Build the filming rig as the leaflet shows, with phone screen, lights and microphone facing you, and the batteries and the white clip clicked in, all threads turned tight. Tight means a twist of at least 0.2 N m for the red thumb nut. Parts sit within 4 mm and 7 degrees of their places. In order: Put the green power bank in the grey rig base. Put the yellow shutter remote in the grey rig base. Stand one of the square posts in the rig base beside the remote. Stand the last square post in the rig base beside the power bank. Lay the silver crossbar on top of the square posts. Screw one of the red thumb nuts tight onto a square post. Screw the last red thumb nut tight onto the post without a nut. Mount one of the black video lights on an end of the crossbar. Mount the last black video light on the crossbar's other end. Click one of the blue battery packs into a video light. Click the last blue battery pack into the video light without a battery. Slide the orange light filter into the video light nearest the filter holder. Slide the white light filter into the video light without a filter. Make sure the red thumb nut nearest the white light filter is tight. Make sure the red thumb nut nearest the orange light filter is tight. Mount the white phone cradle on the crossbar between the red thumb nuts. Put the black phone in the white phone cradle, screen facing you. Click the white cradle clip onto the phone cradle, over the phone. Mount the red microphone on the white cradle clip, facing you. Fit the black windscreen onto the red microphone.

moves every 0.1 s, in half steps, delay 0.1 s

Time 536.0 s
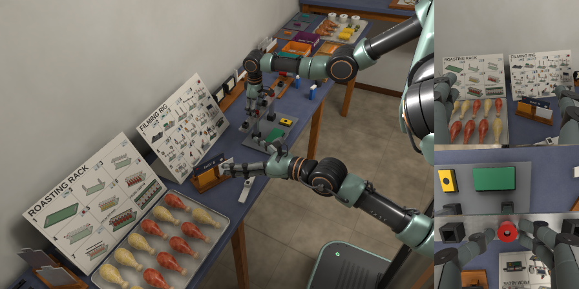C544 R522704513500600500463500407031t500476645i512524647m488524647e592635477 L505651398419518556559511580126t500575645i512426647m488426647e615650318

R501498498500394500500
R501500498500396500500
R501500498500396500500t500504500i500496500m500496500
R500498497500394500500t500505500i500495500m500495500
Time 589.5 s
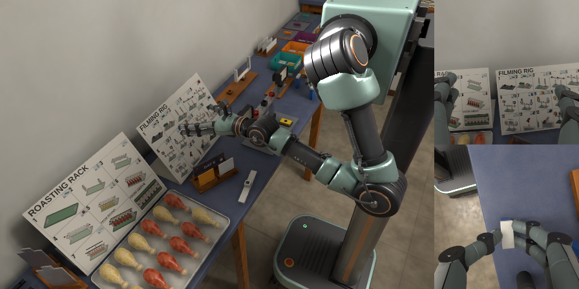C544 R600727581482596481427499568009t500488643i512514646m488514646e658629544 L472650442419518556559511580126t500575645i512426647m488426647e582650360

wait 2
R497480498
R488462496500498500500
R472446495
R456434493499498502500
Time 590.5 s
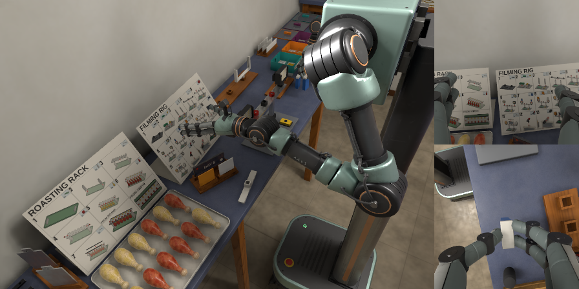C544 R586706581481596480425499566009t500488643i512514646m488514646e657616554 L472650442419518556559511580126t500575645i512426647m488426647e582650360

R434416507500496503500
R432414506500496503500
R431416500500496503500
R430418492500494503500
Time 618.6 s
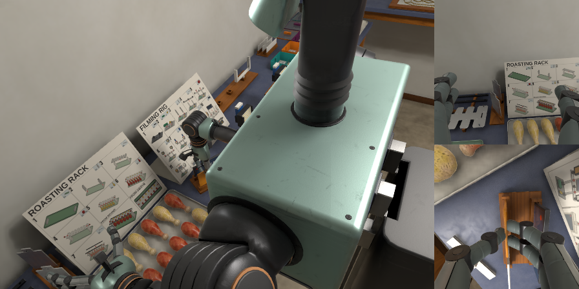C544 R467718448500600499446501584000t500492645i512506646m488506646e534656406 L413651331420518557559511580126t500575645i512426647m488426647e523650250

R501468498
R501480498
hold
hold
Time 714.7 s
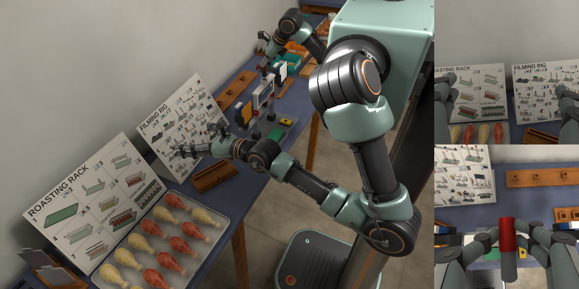C544 R531663529461588529555497584017t500483644i512517646m488517646e610661484 L470651419420518557559511580126t500575645i512426647m488426647e580650338

hold
hold
R501498498
R501500496502498501500
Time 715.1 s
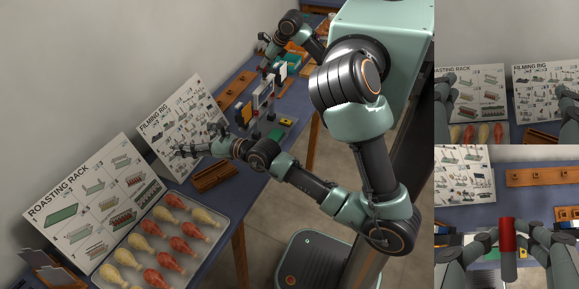C544 R531663529462588529555497583017t500483644i512517646m488517646e609661483 L470651419420518557559511580126t500575645i512426647m488426647e580650338

R502502494503498502500
R503506495
R502508497
R502508497
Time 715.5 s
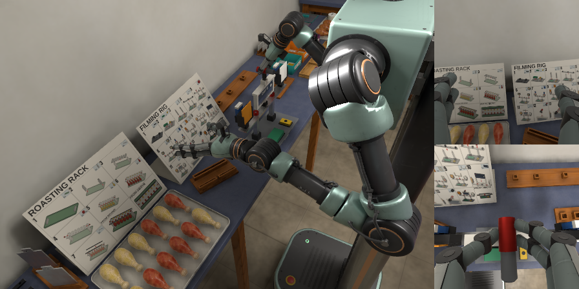C544 R531665528461587530555496584017t500483644i512517646m488517646e610661480 L470651419420518557559511580126t500575645i512426647m488426647e580650338

R503508500
R503508500
R503510500t500520491i500482493
R501510498
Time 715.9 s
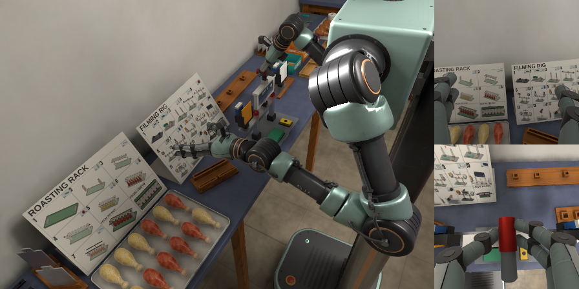C544 R531667528460587530555496584017t500483644i512517646m488516646e612662479 L470651420420518557559511580126t500575645i512426647m488426647e580650338

R501508498
R501508498
R503508500
R503508500
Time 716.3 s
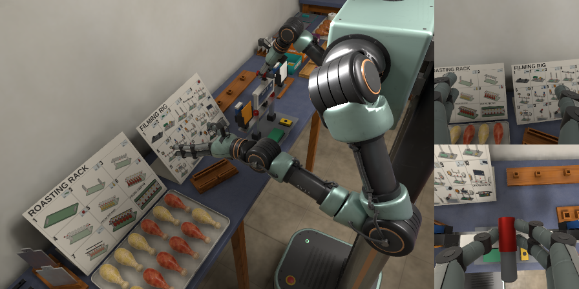C544 R531669528461587530555496584017t500483644i512517646m488516646e613662479 L470651419420518557559511580126t500575645i512426647m488426647e580650338

R503508500
hold
hold
hold
hold
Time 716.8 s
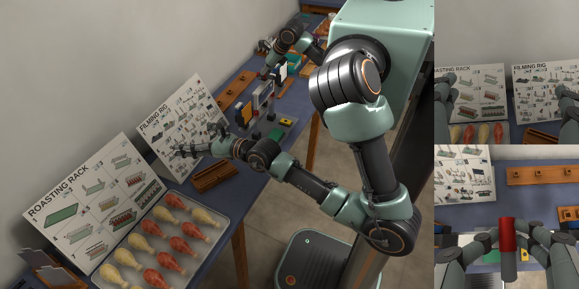C544 R531670528460587530555496584018t500482645i512518646m488517646e614662478 L470651419420518557559511580126t500575645i512426647m488426647e580650338

Rt500511496i500491497m500491497
Rt500499500i500499500m500499500
R501498498t500499500i500501500m500501500
Rt500498500i500503500m500503500
Rt500497500i500504500m500504500
Rt500495500i500505500m500506500
hold
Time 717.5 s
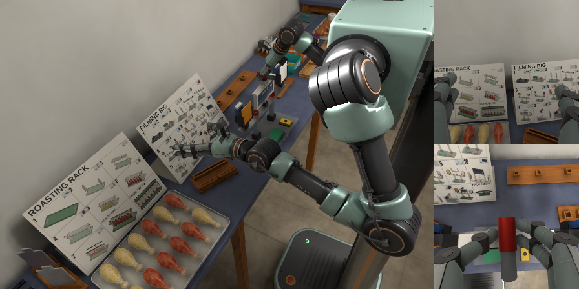C544 R531670528461587530555496584025t500479645i512521646m488520647e613662478 L470651419420518557559511580126t500575645i512426647m488426647e580650338

Rt500497500
hold
hold
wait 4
R502488501
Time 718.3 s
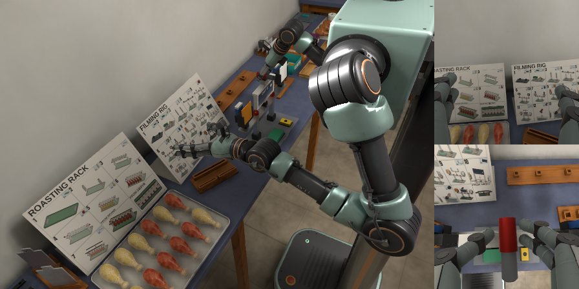C544 R531670528460587530555496584032t500475645i512524646m488524647e613662478 L470651419420518557559511580126t500575645i512426647m488426647e580650338

R503472502500502500500
R507460517500508500500t500492500i500507500m500507500
R516456543501518498500
R530466568502526497500
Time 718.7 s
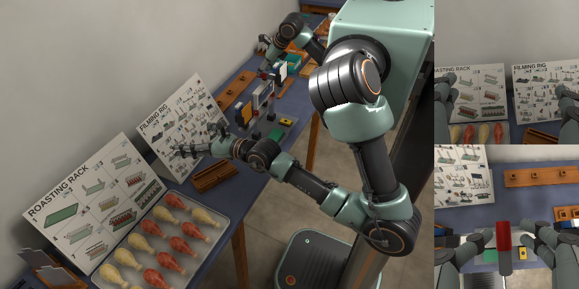C544 R533663532463587533560495580042t500469645i512529646m488529647e611661486 L470651419420518557559511580126t500575645i512426647m488426647e580650338

R544478587504530498500
R553494594504530498500
R558508595506528499500
R561524590506526499500
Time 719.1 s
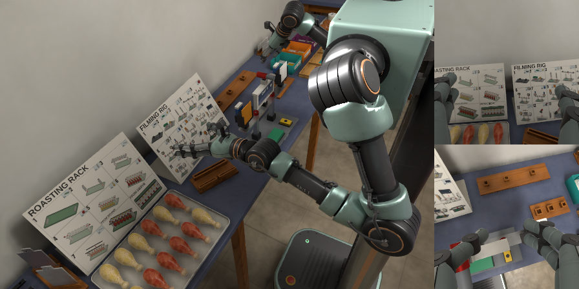C544 R543662552473586543576492565047t500467645i512531646m488531647e626650512 L470651420420518557559511580126t500575645i512426647m488426647e580650338

R563534581503526500500
R565542575502524501500
R564550572500522503500
R565556568498522503500
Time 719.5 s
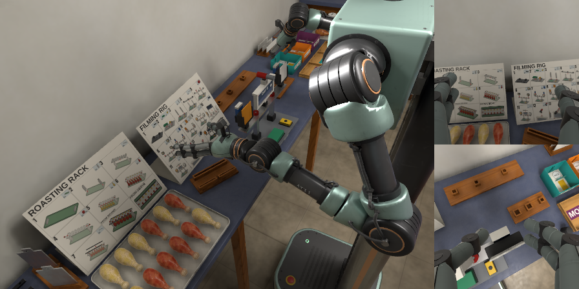C544 R556671569480586548586492550047t500467645i512531646m488531647e645632526 L470651420420518557559511580126t500575645i512426647m488426647e580650338

R567560565496522502500
R568562560496520502500
R568564556496520502500
R568566553494520501500
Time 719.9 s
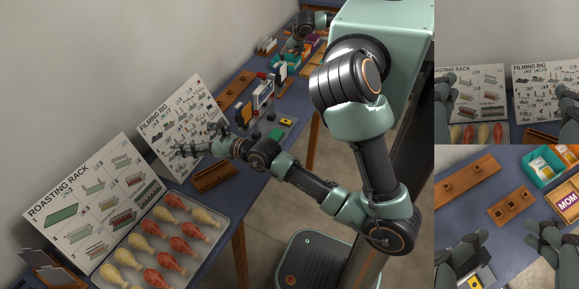C544 R571685583486587547593495536047t500467645i512531646m488531647e653620531 L471651420420518557559511580126t500575645i512426647m488426647e580650338

R567568547493518503500
R568570546493518503500
R571572545492518501500
R572574544492518501500
